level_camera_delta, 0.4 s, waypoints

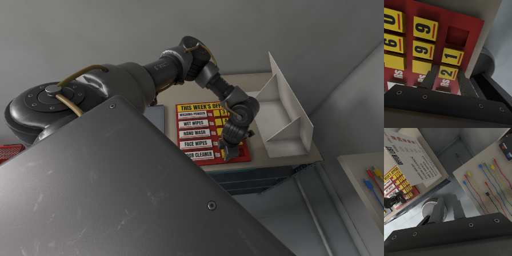R 596 249 152, 3 96 29, 96 6 -28, 20. L 152 690 301, 0 100 1, 9 1 -100, 48. Base. Head 44 58. Camera 719, 0 85 53, 100 0 0

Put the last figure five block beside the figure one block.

R500500500 L484470505500501500500 B500500500 E499500
